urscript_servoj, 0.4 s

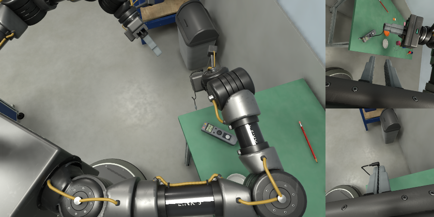R joints 95 65 -82 116 -62 -5 -82, 568 -320 269, 53 37 -76, 66 -74 10, 1. L joints 94 3 -76 71 -58 26 -50, 545 -158 335, -17 -77 -61, -56 -43 71, 22. Torso joints 736. Camera 127 -450 965, 35 25 -90, 47 -88 -7
servoj([1.6573, 1.1346, -1.4269, 2.0322, -1.0805, -0.0788, -1.4265]) # right
rq_move(253) # right
servoj([1.6491, 0.0568, -1.3318, 1.2383, -1.0113, 0.4602, -0.8700]) # left
rq_move(204) # left
set_torso([0.736])

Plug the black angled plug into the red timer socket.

servoj([1.6785, 1.0810, -1.3981, 2.1570, -1.0813, -0.0988, -1.5551]) # right
rq_move(254) # right
servoj([1.6563, -0.0512, -1.3708, 1.0795, -1.0066, 0.5119, -0.8744]) # left
